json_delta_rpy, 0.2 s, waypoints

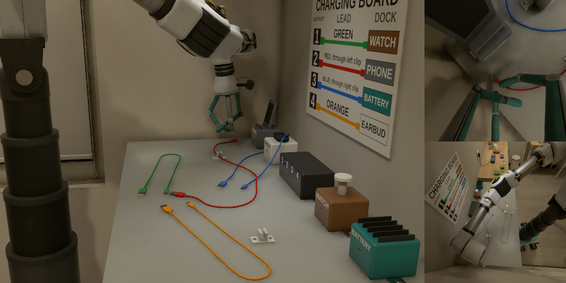R 592 134 16, 18 1 -98, -98 -4 -18, 43, tips 0 53 154, 13 7 167, -13 8 167. Base. Camera -8 -1017 362, 40 88 -27, 91 -41 0

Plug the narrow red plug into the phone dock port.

{"arm": {"position": {"x": 8.8, "y": -6.4, "z": -6.0}, "rotation": {"roll": 0.0, "pitch": -0.1, "yaw": 0.0}, "thumb": {"thumb_x": 0.0, "thumb_y": -0.4, "thumb_z": 0.5}, "index": {"index_x": 0.0, "index_y": 0.1, "index_z": -0.1}, "middle": {"middle_x": -0.7, "middle_y": -0.1, "middle_z": -0.1}}, "base": {"forward": 0.1, "left": 0.2, "turn_left": 0.0}}
